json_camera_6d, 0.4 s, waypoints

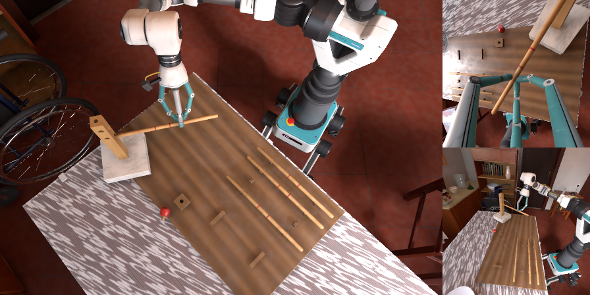R -124 -82 974, 3 69 73, -21 -70 68, 5, tips 0 -16 199, 4 4 199, -4 4 199. Base. Camera 1083, 0 -37 -93
{"arm": {"position": [-0.124, -0.082, 0.974], "rotation": [-0.976, 0.177, -0.123, -0.213, -0.704, 0.677], "gripper": 0.005, "thumb": [0.000, -0.016, 0.199], "index": [0.004, 0.004, 0.199], "middle": [-0.004, 0.004, 0.199]}, "base": [0.000, 0.000, 0.000]}

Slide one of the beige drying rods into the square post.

{"arm": {"position": [-0.222, -0.063, 0.966], "rotation": [-0.977, 0.174, -0.126, -0.213, -0.704, 0.678], "gripper": 0.006, "thumb": [0.000, -0.002, 0.194], "index": [-0.011, -0.006, 0.191], "middle": [0.012, -0.007, 0.191]}, "base": [0.000, 0.000, 0.000]}
